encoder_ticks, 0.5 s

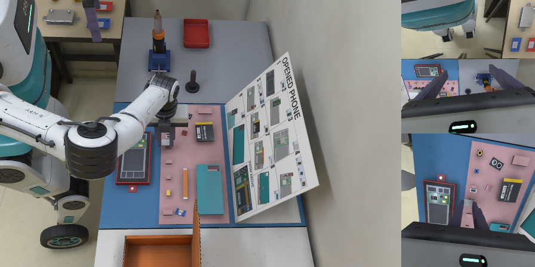R joints 99 39 -120 102 -87 65 -21, 452 -193 43, 0 0 -100, 99 -14 0, 26. L joints 109 31 -77 124 -64 99 -83, 292 90 285, 0 0 -100, 0 100 0, 128. Torso joints 370. Base. Camera 398 -758 981, 15 52 -84, 98 -17 7
3179,2491,688,3209,1054,2791,1808,26,3289,2404,1169,3460,1325,3171,1102,128,370,0,0,2048

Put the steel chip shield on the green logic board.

3219,2546,651,3466,956,2788,2022,20,3290,2403,1169,3458,1327,3172,1101,128,369,0,0,2048
